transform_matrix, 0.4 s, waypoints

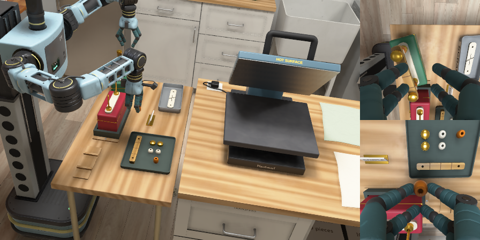R 476 -123 180, 1 0 -100, 0 -100 0, 16, tips 18 -15 131, 19 17 131, -19 7 128, -19 -7 128. L 361 267 261, 0 0 -100, 100 -1 0, 35, tips 18 26 131, 19 -25 131, -19 -25 131, -19 25 131. Base. Camera 736 -1334 1090, -4 79 -61, 99 12 9
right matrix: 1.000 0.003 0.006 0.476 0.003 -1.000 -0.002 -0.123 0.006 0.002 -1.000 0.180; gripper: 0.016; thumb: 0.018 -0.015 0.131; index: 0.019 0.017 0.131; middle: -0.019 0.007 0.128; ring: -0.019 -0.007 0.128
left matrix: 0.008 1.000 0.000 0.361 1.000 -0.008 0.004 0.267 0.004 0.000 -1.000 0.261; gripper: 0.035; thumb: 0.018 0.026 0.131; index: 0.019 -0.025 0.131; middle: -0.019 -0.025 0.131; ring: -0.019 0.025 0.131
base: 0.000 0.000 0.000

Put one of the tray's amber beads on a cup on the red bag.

right matrix: 1.000 -0.005 0.005 0.387 -0.005 -1.000 -0.002 -0.015 0.005 0.002 -1.000 0.238; gripper: 0.001; thumb: 0.018 -0.007 0.128; index: 0.019 0.004 0.126; middle: -0.019 0.006 0.127; ring: -0.019 -0.006 0.127
left matrix: 0.008 1.000 0.001 0.361 1.000 -0.008 0.003 0.268 0.003 0.001 -1.000 0.261; thumb: 0.018 0.025 0.131
